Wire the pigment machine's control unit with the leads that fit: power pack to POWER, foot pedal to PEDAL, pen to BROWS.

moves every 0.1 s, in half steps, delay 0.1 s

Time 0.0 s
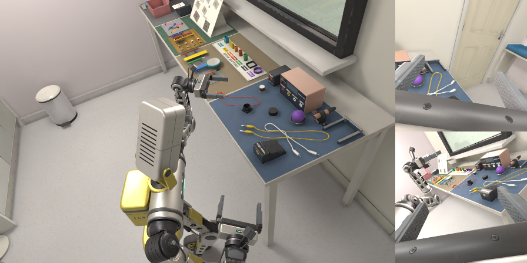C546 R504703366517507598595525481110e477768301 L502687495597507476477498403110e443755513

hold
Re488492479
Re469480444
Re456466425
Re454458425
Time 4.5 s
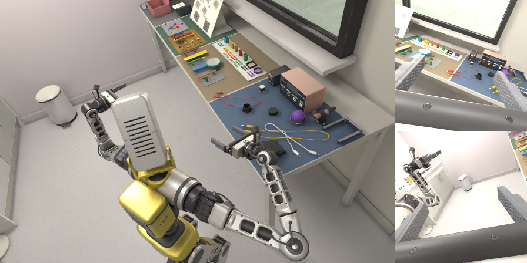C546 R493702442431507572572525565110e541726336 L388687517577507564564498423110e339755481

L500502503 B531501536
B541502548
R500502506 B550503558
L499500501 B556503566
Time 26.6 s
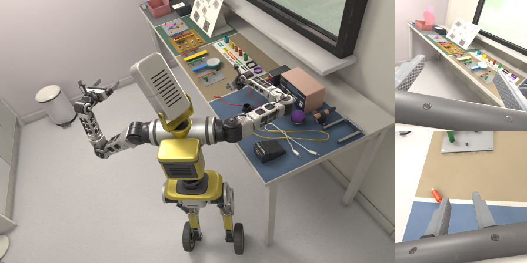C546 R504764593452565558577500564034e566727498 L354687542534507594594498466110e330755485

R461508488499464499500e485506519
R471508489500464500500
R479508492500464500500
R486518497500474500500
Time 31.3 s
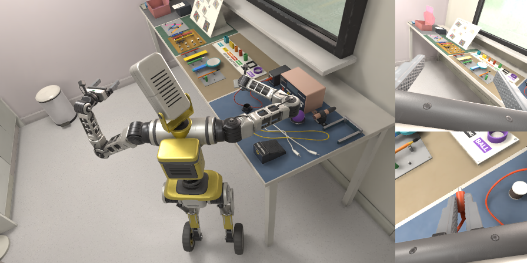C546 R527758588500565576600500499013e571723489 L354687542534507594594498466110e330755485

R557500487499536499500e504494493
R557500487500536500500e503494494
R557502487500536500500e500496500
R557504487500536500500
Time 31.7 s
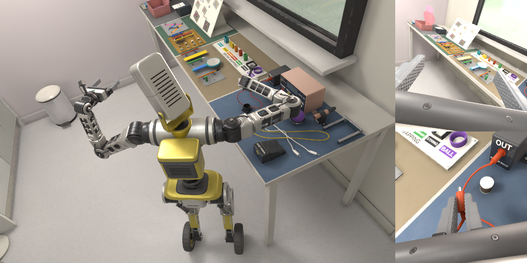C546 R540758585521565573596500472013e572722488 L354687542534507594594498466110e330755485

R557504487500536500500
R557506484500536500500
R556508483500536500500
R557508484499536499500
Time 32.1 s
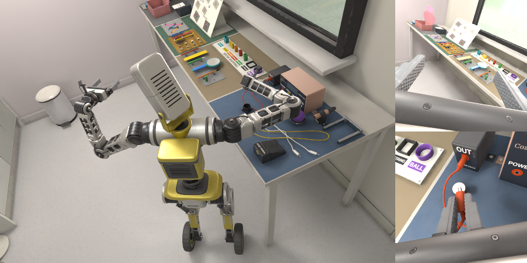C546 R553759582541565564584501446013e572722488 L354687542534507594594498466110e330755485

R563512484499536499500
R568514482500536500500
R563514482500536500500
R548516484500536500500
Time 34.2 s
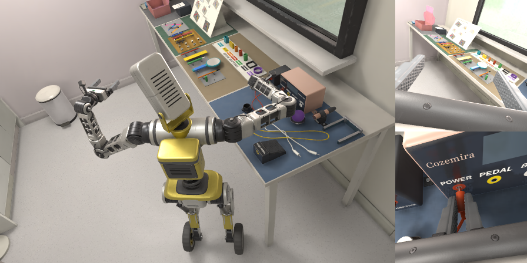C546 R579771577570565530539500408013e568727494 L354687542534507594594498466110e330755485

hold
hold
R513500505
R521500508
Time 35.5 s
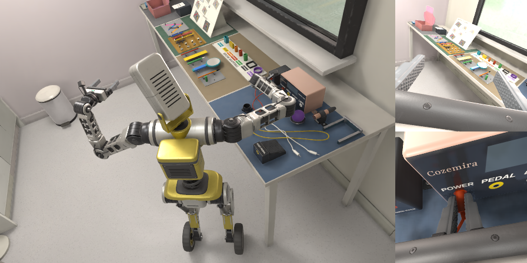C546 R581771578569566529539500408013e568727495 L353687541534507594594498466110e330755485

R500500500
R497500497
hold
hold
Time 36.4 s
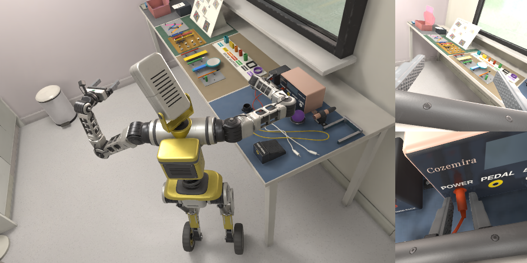C546 R580771577570565530539500408027e568727494 L354687542534507594594498466110e330755485

hold
hold
R492476497
R482448493
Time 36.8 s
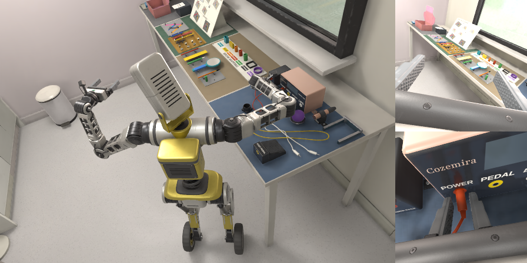C546 R580771577570565530539500408027e568727494 L354687542534507594594498466110e330755485

R472424488
R466410485
R462404484
R462408484
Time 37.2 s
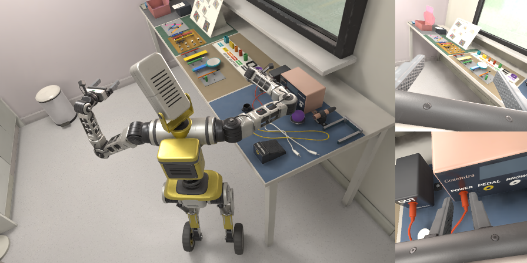C546 R574753574570565530539500408027e569723494 L354687542534507594594498466110e330755485

R468426487
R478446491e493476510
R487472495e496484507
R496492498e499494501
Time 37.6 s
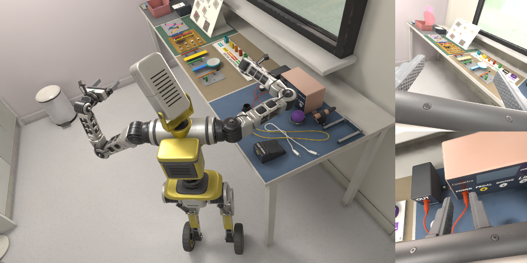C546 R568738572570565530539500408027e568717496 L354687542534507594594498466110e330755485

hold
hold
hold
B499500496
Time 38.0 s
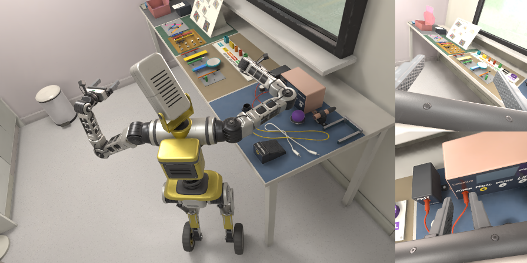C546 R567738572570565530539500408027e568716496 L354687542534507594594498466110e330755485

B499500488
B500500479
L501500501 B500500471
B500500463
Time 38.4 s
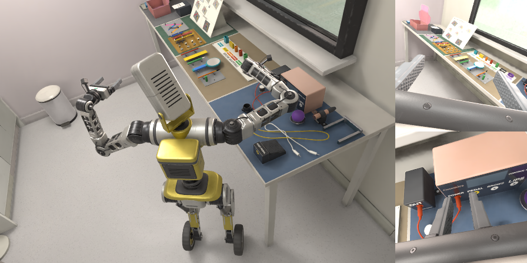C546 R573738566572565526535500406027e569716492 L358687546538507592592498462110e331755489

R501500499 B499500456
B499500449
R501500499 L503500500 B499500443
B499500437
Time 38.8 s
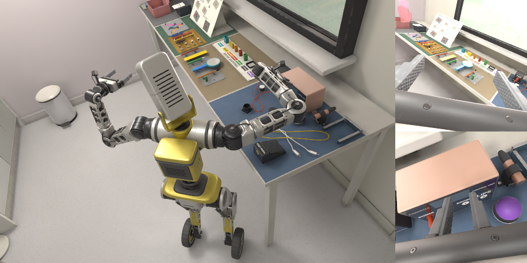C546 R588738546575565516521500402027e574716475 L372687557551507586586498449110e337755504

B499500432
R500500497 B499500428
L500500500 B499500425
B499500423
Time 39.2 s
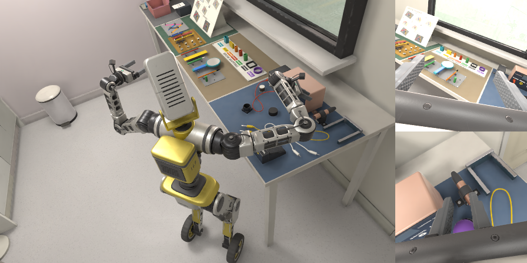C546 R605738513576565500499500400027e575716447 L397687570568507573573498432110e350755525

B499500421
B498500420
B498500420
B499500421
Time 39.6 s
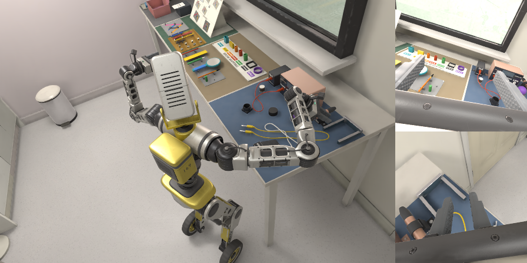C546 R614738472574565481475500403027e570716415 L427687578584507554554498416110e371755546

B499501423
B499501426
B499500430
B499500434
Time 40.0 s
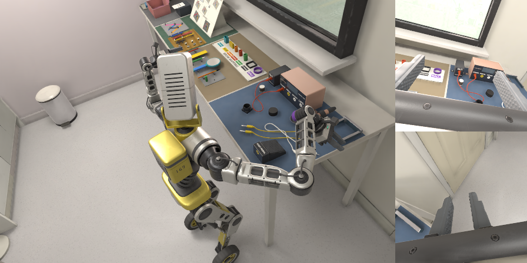C546 R614738432567565464453500412027e558716387 L457687579594507533533498406110e395755561

B499500439
B499500445
B499500452
R501500501 B500500459
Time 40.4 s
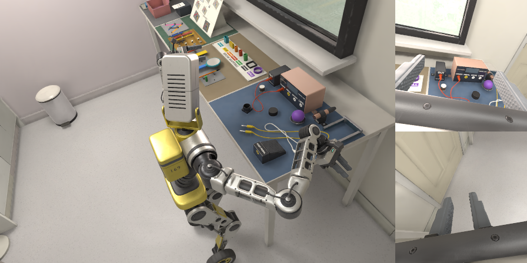C546 R607738401560565453438500422027e543716366 L480687575599507515515498401110e416755568

L499500501 B500500466
L499500501 B500500474
R500500503 B499500483
L497500500 B500500491
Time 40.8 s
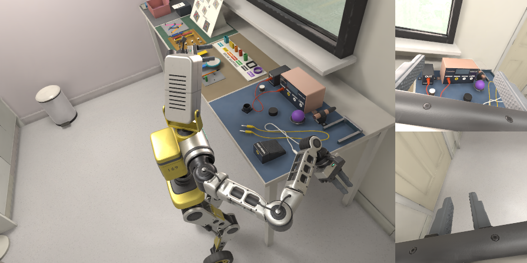C546 R602738387555565447431500428027e533716356 L491687571600507506506498400110e429755571

hold
R501500501
hold
hold
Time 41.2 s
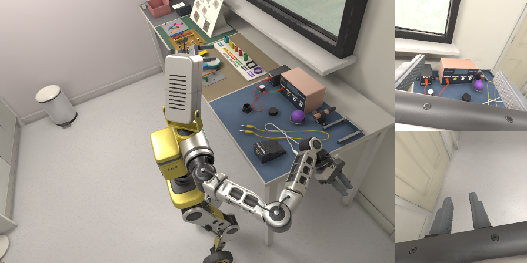C546 R602738385554565446430500429027e532716355 L492687571600507505505498400110e431755571

hold
hold
Le487498498
Le468496495
Le455494493
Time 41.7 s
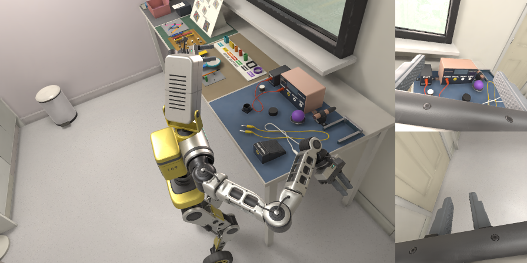C546 R602738385554565446430500429027e532716355 L492687571600507505505498400110e430755571

Le451492492
Le452490490
Le454488489
Le455488488
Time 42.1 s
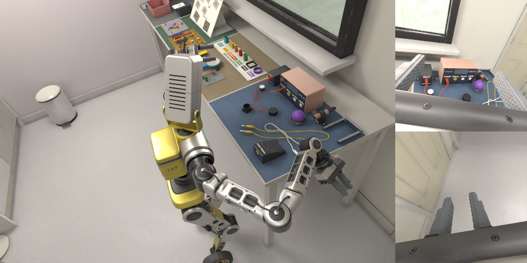C546 R602738385554565446430500429027e532716355 L492687571600507505505498400110e420753569

Le456486489
Le458484488
Le459482486
Le458482485
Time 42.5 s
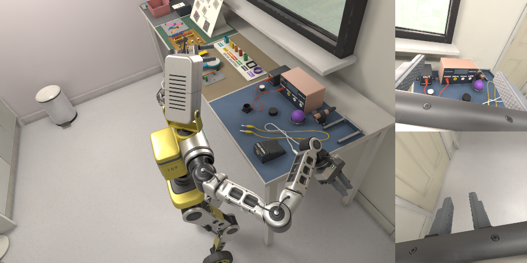C546 R602738385554565446430500429027e532716355 L492687571600507505505498400110e410750567

Le458480485
Le459478484
Le461476482
Le464474482
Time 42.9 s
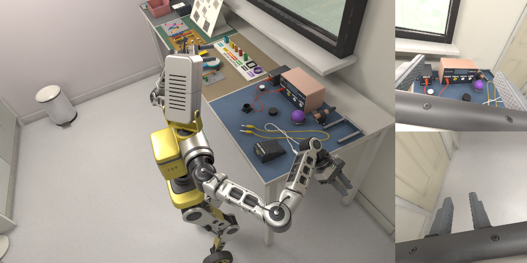C546 R602738385554565446430500429027e532716355 L492687571600507505505498400110e401745563

Le462472481
Le464470479
Le467466479
Le465468478
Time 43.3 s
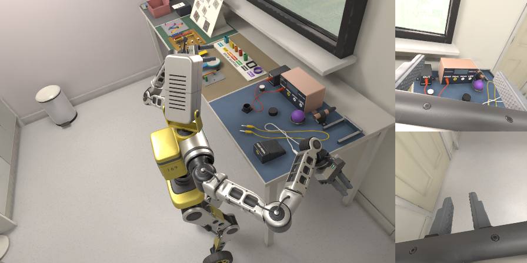C546 R602738385554565446430500429027e532716355 L492687571600507505505498400110e393739559

Le476476484
hold
hold
hold
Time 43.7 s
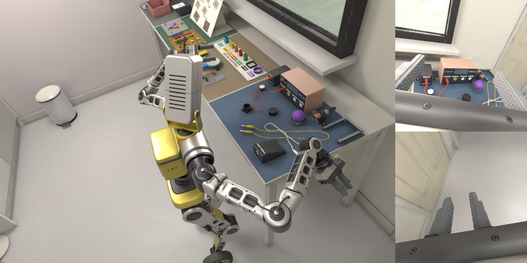C546 R602738385554565446430500429027e532716355 L492687571600507505505498400110e388734556

Le510512507
Le524526516
Le535532522
Le533532521
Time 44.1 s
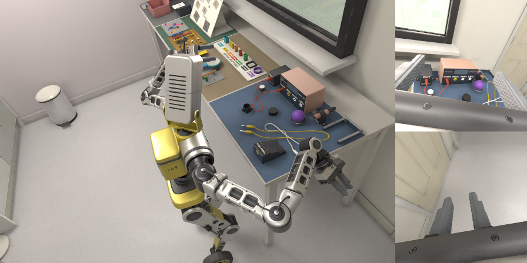C546 R602738385554565446430500429027e532716355 L492687571600507505505498400110e390737557

Le536530521
Le538530519
Le539526518
Le539524518
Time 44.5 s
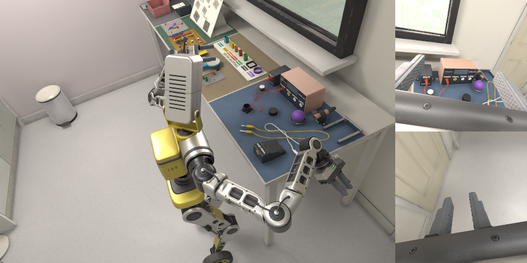C546 R602738385554565446430500429027e532716355 L492687571600507505505498400110e398744562

Le541522516
Le541520516
Le541520514
Le544518514
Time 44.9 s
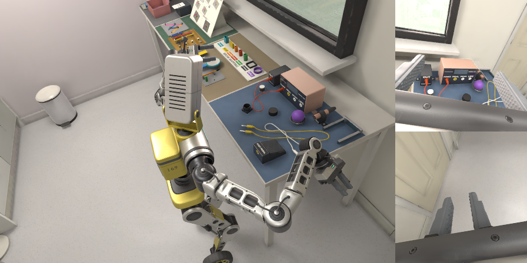C546 R601738385554565446430500429027e532716355 L492687570600507505505498400110e407749566

Le542516512
Le542514512
Le544512511
Le546512511
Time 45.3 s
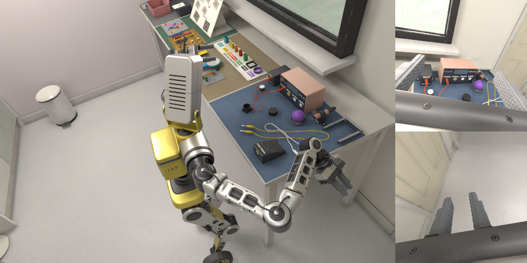C546 R602738385554565446430500429027e532716355 L492687570600507505505498400110e417753568

Le548510510
Le549508508
Le549506508
Le551504507
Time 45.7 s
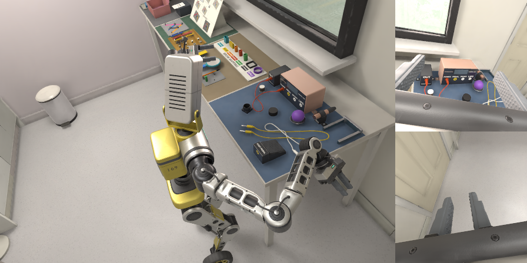C546 R602738385554565446430500429027e532716355 L492687571600507505505498400110e427755571

Le552502505
Le554500504
Le554498504
L501502499500500500460e551496501
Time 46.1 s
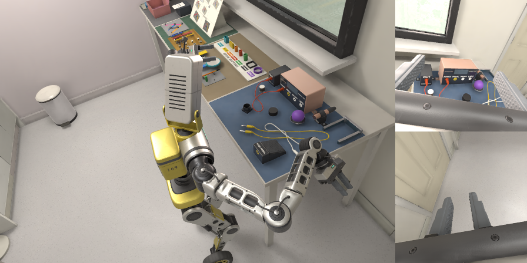C546 R602738385554565446430500429027e532716355 L492687571600507505505498400110e439756572

L514512486500502506460e521500499
L530526468500506511460
L546540450501510518460
L558548439501512524500
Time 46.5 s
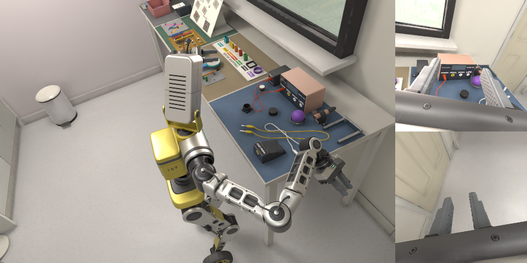C546 R601738385554565446430500429027e532716355 L497691566599513502502498400049e445756572

L562554435501514527500
L564554434501514524500
L562554432501512524500
L562554432502512523500
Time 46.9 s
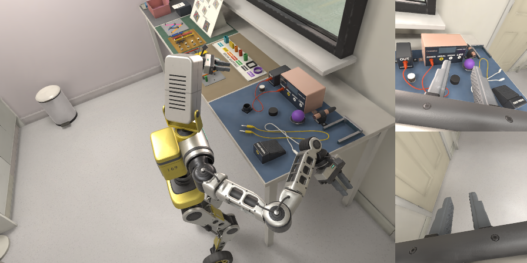C546 R601738385554565446430500429027e532716355 L511703551595532492492498400033e442754573

L562554432502514523500e502456520
L564552434504514524500e515444524
L557546440504512521500e515434524
L548542449504510518500e521440519
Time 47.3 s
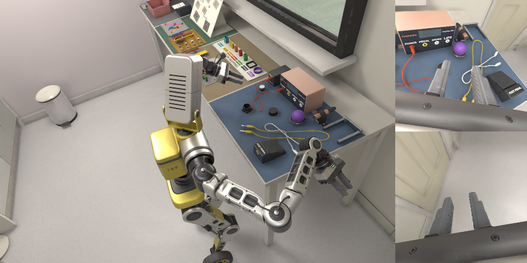C546 R602738385554565446430500429027e532716355 L525715536586549485483499401033e443744577

L546540453502508517500e556474504
L554544446504510518500
L561550436507514521500
L562550432505514517500
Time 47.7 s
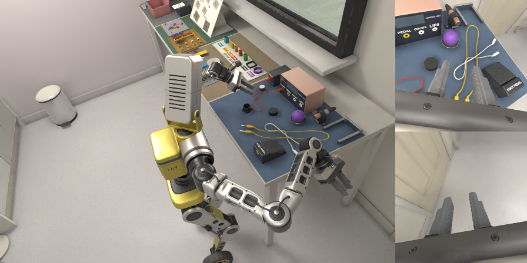C546 R601738385554565446430500429027e532716355 L536725525576561480476499403033e455738578

L562550432503512511500
L564550436501512504500
L565548435500514500500
L565548435500514497500
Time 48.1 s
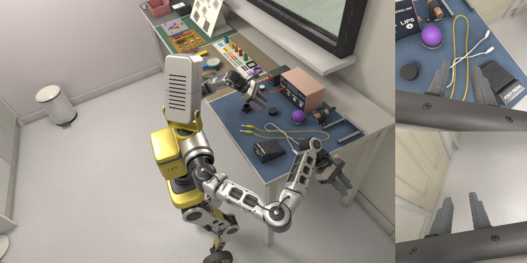C546 R602738385554565446430500429027e532716355 L551736510569568474466499406033e475743570

L565548435500514497500
L565548435499512499500
L567548434499512499500
L567548434500512497500
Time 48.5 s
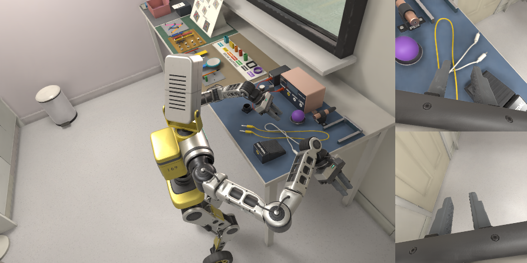C546 R601738385554565446430500429027e532716355 L565747495566567467456499410033e486748559

L565546435500512497500
L567546436497512497500
L565548438497512497500
L562550441499510499500
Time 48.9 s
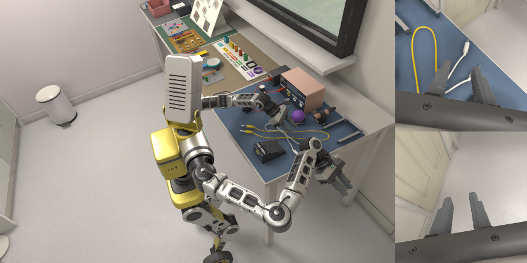C546 R601738385554565446430500429027e532716355 L580758480564566461448500415033e495752547

L558548448499510499500
L540544467499508499500
L520536486
L509522497499500499500
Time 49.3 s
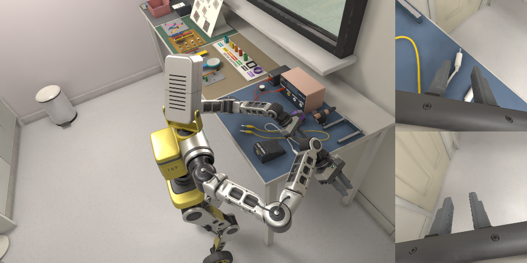C546 R602738385554565446430500429027e532716355 L590768470561566457442500419033e501753536

L503508500
hold
hold
L501500501
hold
